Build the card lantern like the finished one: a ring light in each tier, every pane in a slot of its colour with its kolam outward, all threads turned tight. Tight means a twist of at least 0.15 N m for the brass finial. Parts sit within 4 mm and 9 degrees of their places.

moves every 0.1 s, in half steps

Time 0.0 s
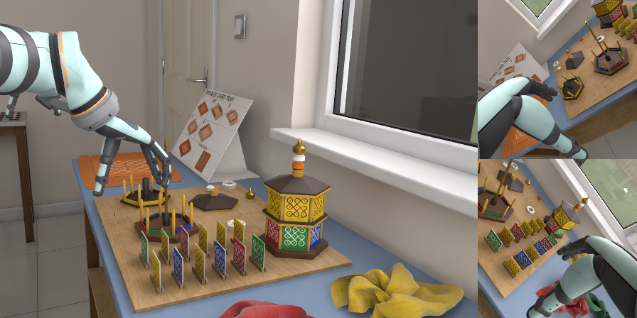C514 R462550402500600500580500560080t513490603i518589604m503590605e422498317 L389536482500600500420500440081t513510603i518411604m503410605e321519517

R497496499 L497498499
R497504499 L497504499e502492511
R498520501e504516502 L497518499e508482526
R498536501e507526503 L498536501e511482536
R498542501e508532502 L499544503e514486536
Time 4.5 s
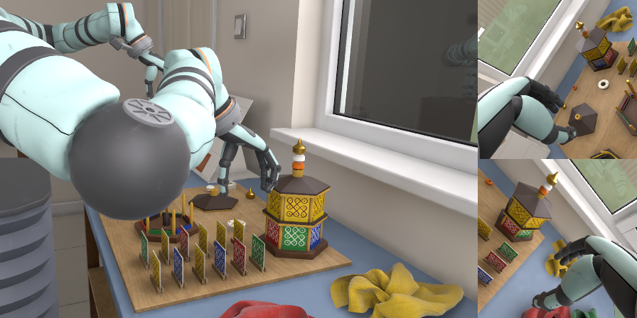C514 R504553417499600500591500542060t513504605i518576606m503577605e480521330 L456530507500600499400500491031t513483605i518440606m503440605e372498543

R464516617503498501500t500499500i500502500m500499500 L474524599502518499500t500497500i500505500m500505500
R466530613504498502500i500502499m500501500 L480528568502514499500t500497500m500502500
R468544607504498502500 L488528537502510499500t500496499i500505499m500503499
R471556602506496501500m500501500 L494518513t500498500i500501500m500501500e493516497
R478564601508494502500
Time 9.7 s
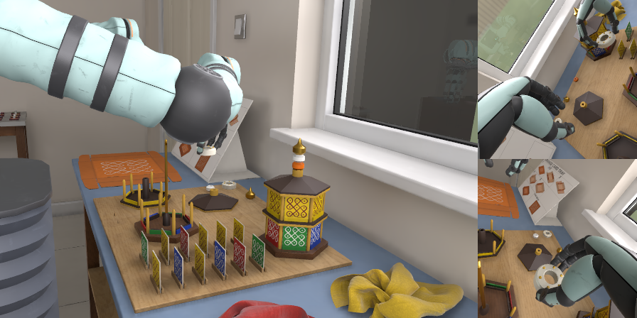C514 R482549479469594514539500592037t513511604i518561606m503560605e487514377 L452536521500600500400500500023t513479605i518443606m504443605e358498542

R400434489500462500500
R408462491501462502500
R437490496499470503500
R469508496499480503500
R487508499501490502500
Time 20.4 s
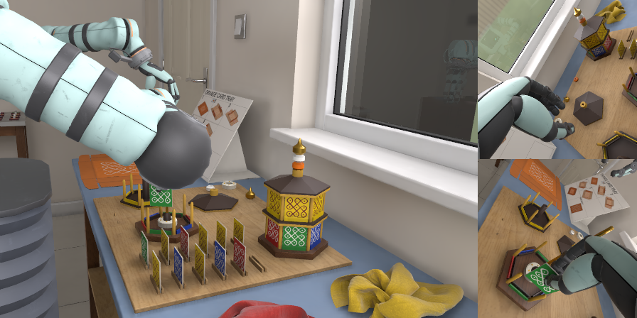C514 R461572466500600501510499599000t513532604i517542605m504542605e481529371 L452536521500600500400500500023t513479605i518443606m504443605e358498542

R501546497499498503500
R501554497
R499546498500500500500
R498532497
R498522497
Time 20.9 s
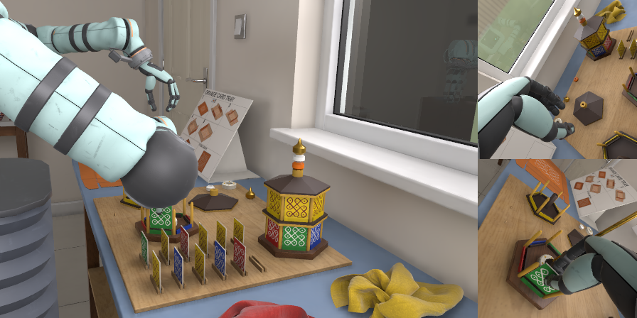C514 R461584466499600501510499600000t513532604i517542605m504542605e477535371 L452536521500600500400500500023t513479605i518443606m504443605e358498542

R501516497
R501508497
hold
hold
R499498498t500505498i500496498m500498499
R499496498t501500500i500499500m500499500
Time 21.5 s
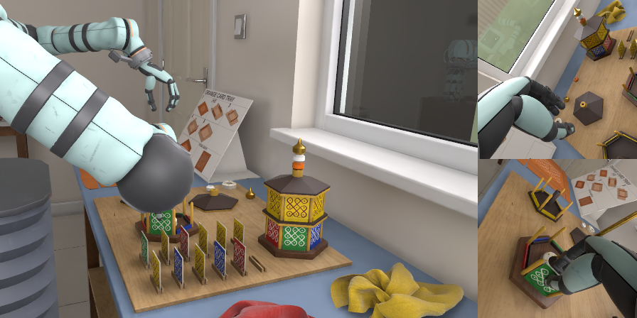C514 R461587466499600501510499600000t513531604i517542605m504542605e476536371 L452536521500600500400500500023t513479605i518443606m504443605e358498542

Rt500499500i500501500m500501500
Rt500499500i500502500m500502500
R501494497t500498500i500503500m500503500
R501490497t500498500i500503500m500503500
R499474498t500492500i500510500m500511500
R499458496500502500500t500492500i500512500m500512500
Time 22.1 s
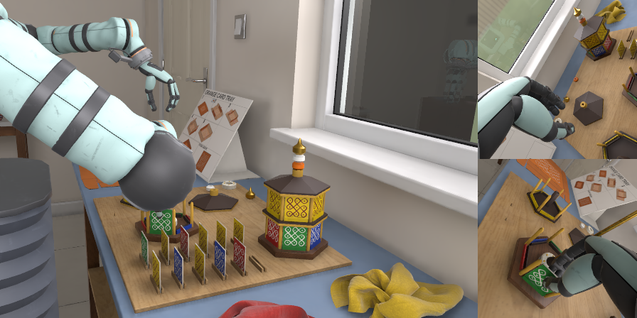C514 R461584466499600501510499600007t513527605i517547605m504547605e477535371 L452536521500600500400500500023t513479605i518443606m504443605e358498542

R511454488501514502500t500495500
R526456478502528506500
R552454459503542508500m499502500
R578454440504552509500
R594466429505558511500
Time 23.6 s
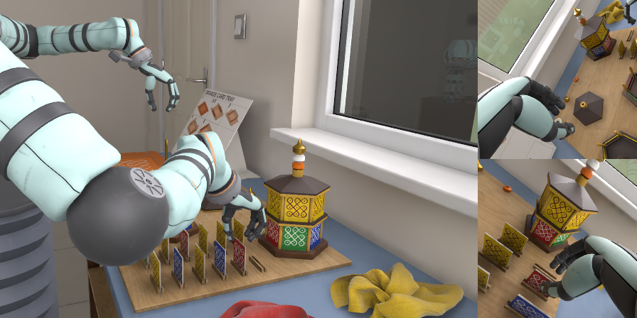C514 R504584434492598519591500541023t513522605i517557605m503557605e473538342 L452536521500600500400500500023t513479605i518443606m504443605e358498542

hold
R499510498t500504500i500498500m500497500
R499522498500498500500t500506500i500496500m500495500
R499526498i500496500m500495500
R499522498t500505500i500496500m500495500
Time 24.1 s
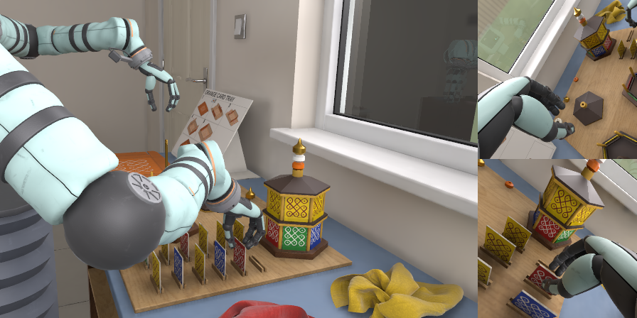C514 R504588434491598519591500542014t513526605i517554605m503553605e472539343 L452536520500600500400500500023t513479605i518443606m504443605e358498542

R499512498t500505500i500496500m500495500
Rt500505500i500496500m500495500
Rt500505500i500495500m500495500
Rt500505500i500495500m500495500
Rt499505500i500495500m500494500
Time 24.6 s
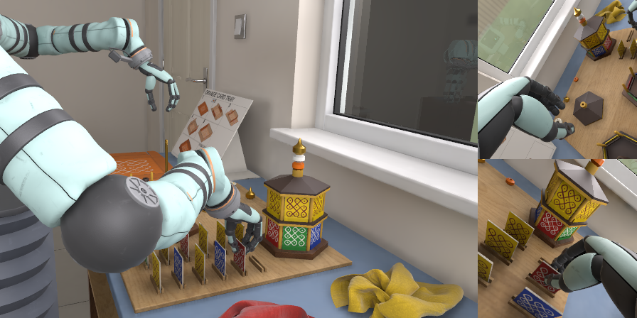C514 R504590435492598519591500542001t513533605i517547605m503546606e472540343 L452536520500600500400500500023t513479605i518443606m504443605e358498542

Rt499501500i500495500m500499500
Rt500504498i500498499m501498499
R499494498t501509497i500497498m501498498
R499476498t501513495i500495497m500496498e512486500
R496450498m500496498
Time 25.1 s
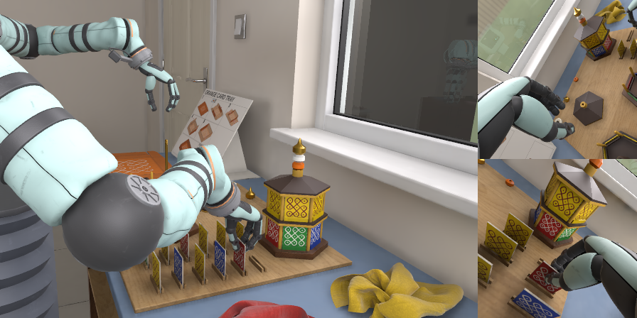C514 R504588435492598519591500542000t513535605i518545605m504545606e473539343 L452536520500600500400500500023t513479605i518443606m504443605e358498542

R488422500i499494498m500495498
R479398504i499493497
R459386510
R439384516e528470527
R421396521e528474546
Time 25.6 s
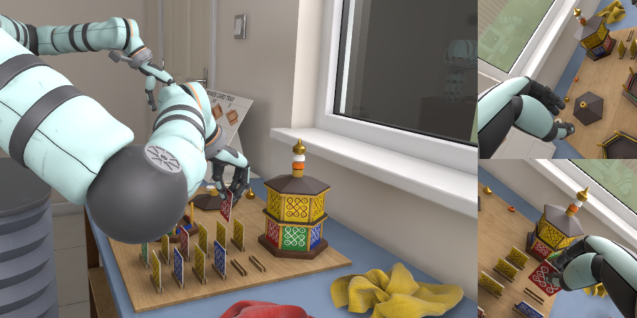C514 R495562437492598519591499542000t513535604i518545605m503545606e478532344 L452536520500600500400500500023t513479605i518443606m504443605e358498542

R406410528498500501500
R392434540
R383460548500502500500
R382488558
R391514567
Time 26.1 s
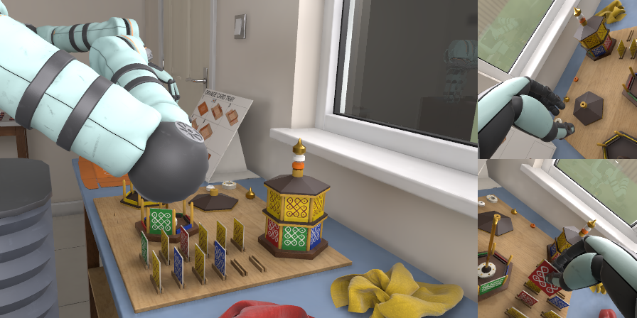C514 R466548449493598519591499541000t513535604i518545605m503545606e480531369 L452536521500600500400500500023t513479605i518443606m504443605e358498542

R415542578500500500500
R441564584
R463574575
R479572559e476504537
R491554534e489498519
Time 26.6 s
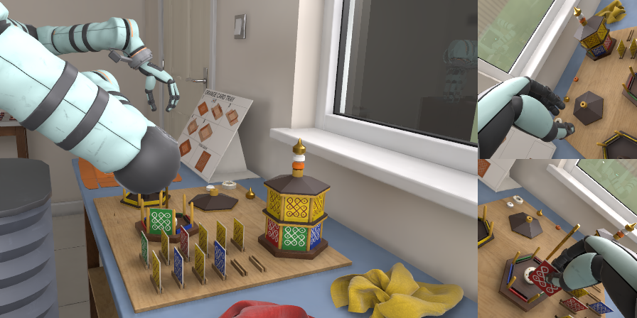C514 R451565470493598518592499540000t513535604i518545605m503545606e470536389 L452536521500600500400500500023t513479605i518443606m504443605e358498542

R497536514e496500505
R498520501
hold
R501498497502500499500
hold
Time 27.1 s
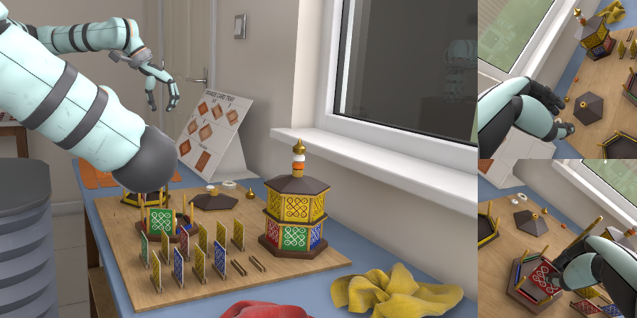C514 R451570472493598519591499541000t513535604i518545605m503545606e469536389 L452536520500600500400500500023t513479605i518443606m504443605e358498542

hold
R501500497499494498500
R502504499497490495500
R502514499497492495500
R500526500499494498500
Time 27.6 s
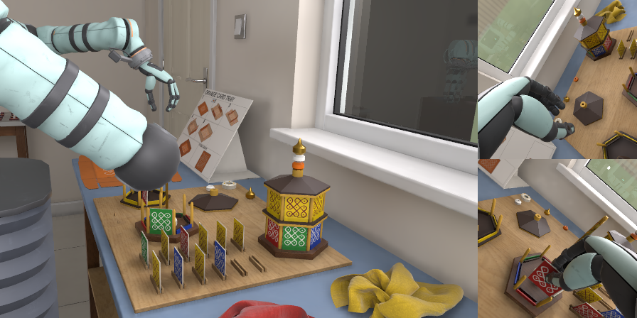C514 R452572473495598517589497545000t513535604i518545605m503545606e470536389 L452536521500600500400500500023t513479605i518443606m504443605e358498542

R499540498
R499552498502498499500e497506495
R498544497e497504499
R499530496500500500500
R501520497
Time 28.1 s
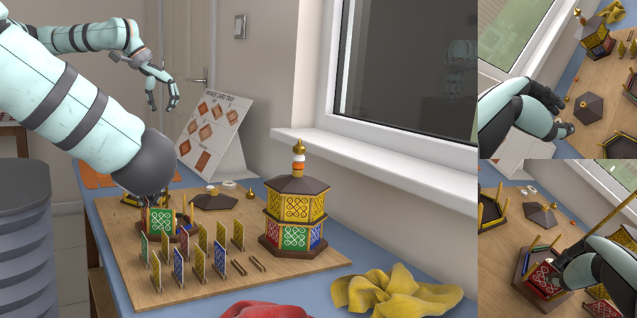C514 R451584473495598517588496547000t513535604i518545605m503545606e469537388 L452536521500600500400500500023t513479605i518443606m504443605e358498542

R499514498
R499508498
hold
hold
Rt501508497i500495498
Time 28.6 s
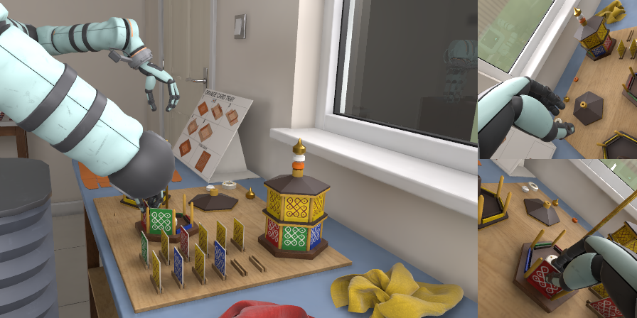C514 R452587473495598517588497547000t513535604i518545605m503545606e468538388 L452536521500600500400500500023t513479605i518443606m504443605e358498542

R499494498t500503499i500498499m500499499
Rt500499500i500501500m500501500
Rt500499500i500501500m500502500
R499494498t500498500i500502500m500502500
R499490498500498500500t500498500i500502500m500503500
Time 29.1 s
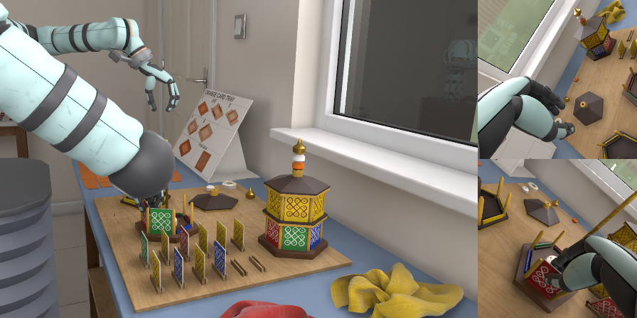C514 R451586473495598517588497547001t513533605i518547605m503546606e468538388 L452536521500600500400500500023t513479605i518443606m504443605e358498542

R499478496500490500500t500494500i500506500m500506500
R501464494500482500500t500489500i500510500m500510500
R504460492499486498500i500508500e525472498
R509460485493496497500
R525454465488508496500
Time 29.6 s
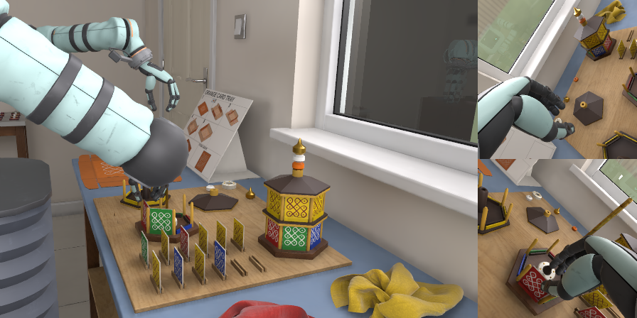C514 R453578471494599514584497555021t513522605i518557605m503557606e473533387 L452536521500600500400500500023t513479605i518443606m504443605e358498542

R544448443485516495500
R564454427484518494500e531482456
R580468421485516495500e538474444
R591488424489512498500
R595508423493508497500
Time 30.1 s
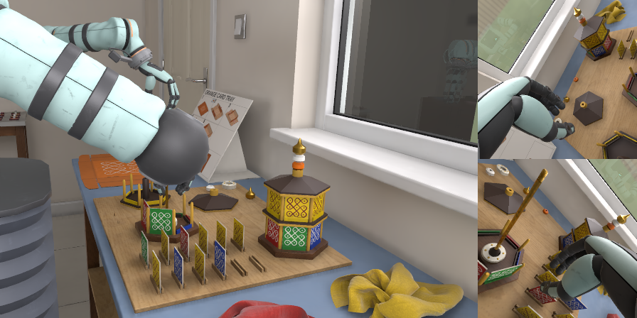C514 R471569452499600502590500543023t513522605i518557605m503557606e481528373 L452536520500600500400500500023t513479605i518443606m504443605e358498542

R592524421496504498500
R584534421497502499500
R571540430e506484422
R557542441e501488440
R534540461e495500463
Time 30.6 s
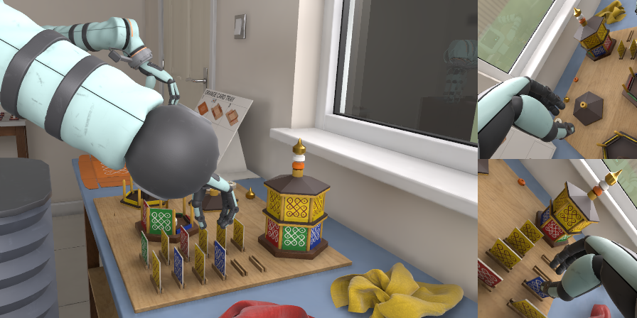C514 R492579433499600500591501542023t513522605i518557605m503557606e484524350 L452536520500600500400500500023t513479605i518443606m504443605e358498542

R516532480e495508484
R506518491e498506497
hold
hold
R497496499
hold
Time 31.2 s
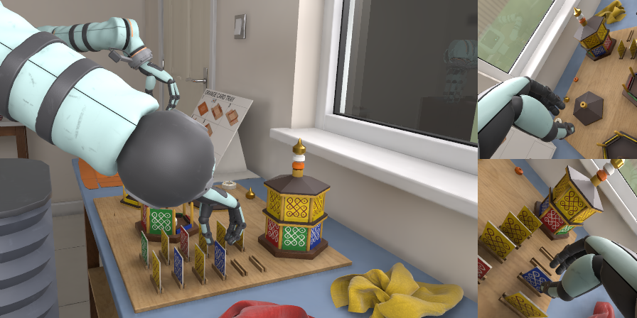C514 R494584430499600500591500541023t513522605i518557605m503557606e483525347 L452536520500600500400500500023t513479605i518443606m504443605e358498542

hold
R500510500501500497500t500506500i500496500m500494500
R500522500
R500524500i500496500m500494499
R499522498t499505500i500496500m500494499
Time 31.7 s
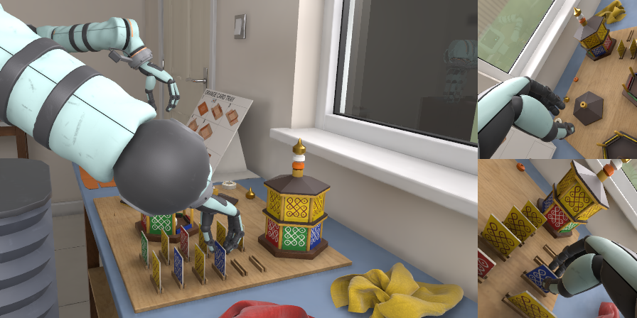C514 R495588431501600500591499541012t513527605i518553605m503551605e482527348 L452536521500600500400500500023t513479605i518443606m504443605e358498542

Rt499505500i500496500m500494500
R499502498t500505500i500496500
Rt500505500i500495500m500495500
Rt500505500i500495500m500495500
Rt500505500i500495500
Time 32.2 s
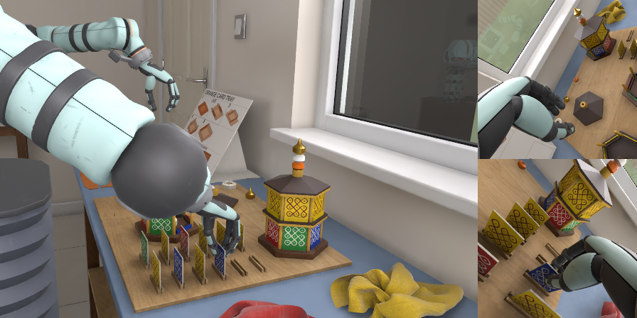C514 R495590431500600500591499541000t513533605i518546605m503545606e482528348 L452536521500600500400500500023t513479605i518443606m504443605e358498542

Rt500500499i500495500m500500499
Rt500505498i500499499m501497498
R501494497t501509497i499497498m501495498
R501480497500498500500t501514495i499496497m501494498
R497464499500494500500i499495498
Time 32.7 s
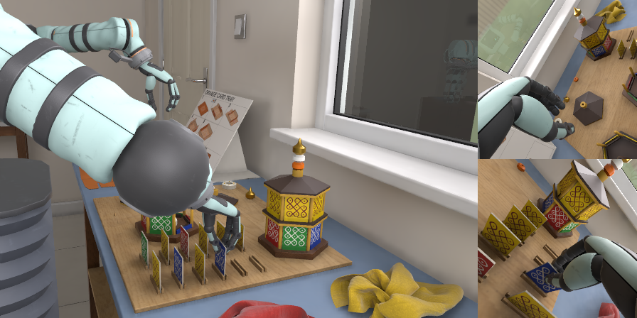C514 R495587431501600500590499543000t513534605i518545605m504544606e482527348 L452536521500600500400500500023t513479605i518443606m504443605e358498542

R496450505500480500500m500494497
R493436514500460500500t501511496i500494498e525446491
R489422531500442500500i500493497e531428499
R485414546500430500500
R483418559500422500500
